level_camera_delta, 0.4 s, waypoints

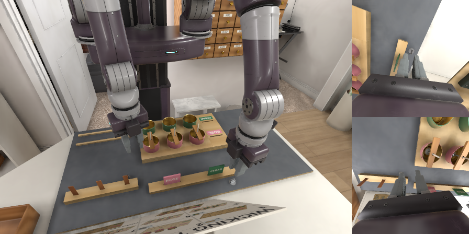R -121 403 373, 0 100 1, 86 -1 50, 28. L 183 434 316, -1 100 1, 39 1 -92, 15. Base. Camera 513, 1 62 79, 100 -1 0

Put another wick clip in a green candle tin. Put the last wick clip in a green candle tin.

R475557457499537500500 L500525495499500500500 B500500500
